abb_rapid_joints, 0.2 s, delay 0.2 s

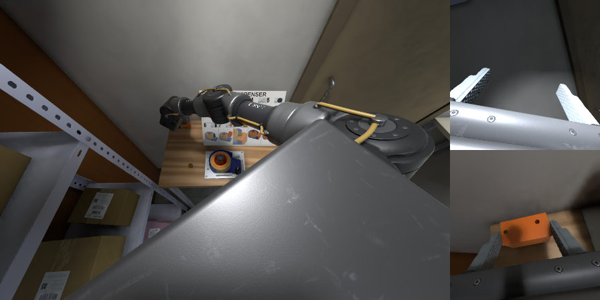R joints 66 3 -97 40 -45 -50 -31, 732 -186 81, 58 -38 -72, -55 -83 0, 78. L joints 148 -10 -72 51 -39 8 93, 426 -266 1018, 45 -89 -2, -72 -35 -60, 110. Torso joints 919. Base. Head -36 60. Camera 105 -39 748, 41 -29 -87, -59 -81 0
T_ROB_R: MoveAbsJ [66.2,2.9,-96.8,40.4,-45.3,-49.9,-30.9], vmax, fine, tool0;
T_ROB_R: g_MoveTo 78.1;
T_ROB_L: MoveAbsJ [148.1,-10.1,-72.4,50.8,-39.2,7.9,93.0], vmax, fine, tool0;
T_ROB_L: g_MoveTo 110.0;
Set_torso [918.9];
Set_base [0.0,0.0,0.0];
Set_head [-35.9,59.9];

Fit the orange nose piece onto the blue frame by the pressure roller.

T_ROB_R: MoveAbsJ [68.3,13.4,-96.1,74.6,-58.5,-60.3,-20.2], vmax, fine, tool0;
T_ROB_R: g_MoveTo 68.3;
T_ROB_L: MoveAbsJ [148.0,-10.0,-72.4,51.1,-39.2,7.7,93.0], vmax, fine, tool0;
Set_torso [919.7];
Set_base [0.0,-0.1,0.0];
